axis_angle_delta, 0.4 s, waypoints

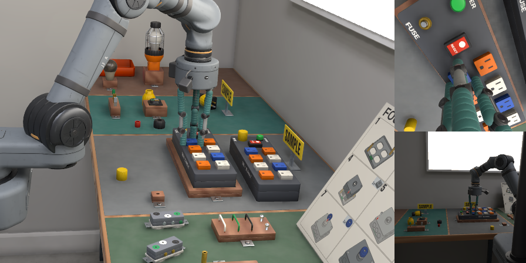R 534 197 885, 1 0 -100, 97 25 1, 32. Base. Camera 229 -1182 1425, 21 91 -34, 98 -20 7

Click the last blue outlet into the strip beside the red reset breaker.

position: 0.0 0.0 0.1; rotation: -0.89 -0.45 0.00 0.5; gripper: 4.7
base: 0.0 0.0 0.0
